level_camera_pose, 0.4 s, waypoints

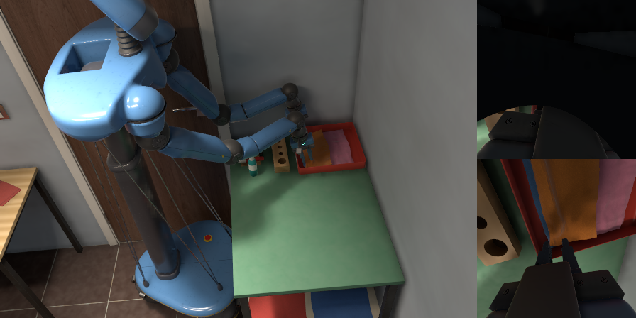R 153 1369 1393, 21 98 1, 98 -21 3, 24. L 147 1368 1591, 21 98 1, 98 -21 3, 18. Base. Camera 2217, -8 69 72, 99 11 0
R538842598521598501598479503024 L537842648521598501598479503018 B500500500

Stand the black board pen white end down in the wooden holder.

R538834595523597501597477503045 L536833645517599501599483503030
